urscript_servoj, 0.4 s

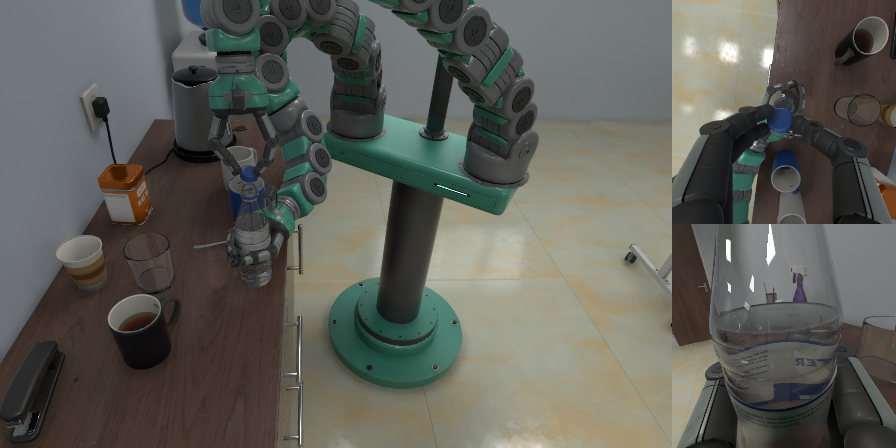R joints -17 15 24 36 -25 -31 54, 747 -57 89, 99 12 0, 12 -99 0, 0, tips 0 -10 143, 12 6 145, -12 6 144. L joints -23 16 -5 7 -9 34 160, 691 -73 246, 20 21 -96, 65 -76 -3, 21, tips 0 17 145, 12 -19 146, -12 -23 146. Camera 1179 397 635, -68 -40 -61, -53 85 4
servoj([-0.2883, 0.2698, 0.4209, 0.6196, -0.4347, -0.5403, 0.9397]) # right
rq_move(255) # right
set_thumb([0.000, -0.010, 0.143]) # right
set_index([0.012, 0.006, 0.145]) # right
set_middle([-0.012, 0.006, 0.144]) # right
servoj([-0.4063, 0.2778, -0.0947, 0.1172, -0.1643, 0.5880, 2.7939]) # left
rq_move(213) # left
set_thumb([0.000, 0.017, 0.145]) # left
set_index([0.012, -0.019, 0.146]) # left
set_middle([-0.012, -0.023, 0.146]) # left

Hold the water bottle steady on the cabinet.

servoj([-0.2865, 0.2730, 0.4183, 0.6201, -0.4399, -0.5446, 0.9431]) # right
set_thumb([0.000, -0.005, 0.141]) # right
set_index([0.012, 0.004, 0.144]) # right
set_middle([-0.012, 0.003, 0.143]) # right
servoj([-0.4092, 0.2777, -0.0931, 0.1183, -0.1598, 0.5877, 2.7951]) # left
rq_move(243) # left
set_thumb([0.000, 0.013, 0.143]) # left
set_index([0.012, -0.012, 0.145]) # left
set_middle([-0.012, -0.020, 0.145]) # left
